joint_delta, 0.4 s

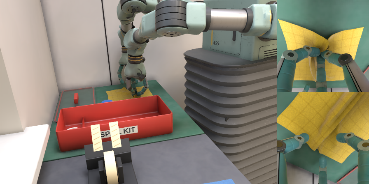R joints 109 -10 124 125 73 75 46, 371 -374 45, 10 13 -99, 99 2 10, 63, tips 0 -40 146, 34 20 147, -34 20 146. L joints 98 -15 -110 83 -101 72 99, 407 -202 49, 3 -14 -99, 91 40 -4, 1, tips 0 3 147, 13 -8 142, -2 -7 148. Torso joints 314. Base. Camera 754 715 435, -34 -87 -36, -92 39 -7

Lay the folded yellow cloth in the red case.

R487490495509521506551499t500500500i501500500m500500500 L500500500500500500500511t500483490i491505494m521518482 B500500500
